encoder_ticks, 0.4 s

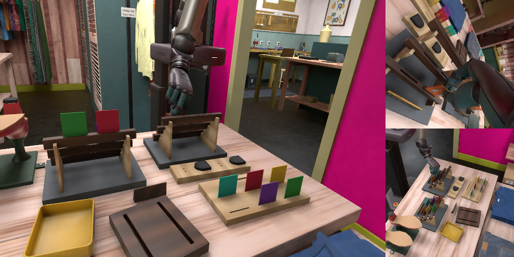R joints 13 46 -21 128 -10 -37 -11, 414 -241 119, -3 -39 -92, 99 -14 3, 0, tips 15 38 124, 23 51 125, 7 51 125, -10 42 56, -22 42 51. Torso joints 810. Base. Camera 1051 -581 355, -78 51 -36, 52 85 6
2196,2575,1809,3507,1935,1627,1923,0,15,38,124,23,51,125,7,51,125,-10,42,56,-22,42,51,810,0,0,2048

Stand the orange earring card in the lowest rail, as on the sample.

2202,2592,1814,3506,1932,1602,1924,0,17,48,121,22,45,123,6,47,123,-11,42,56,-21,41,52,810,0,0,2048
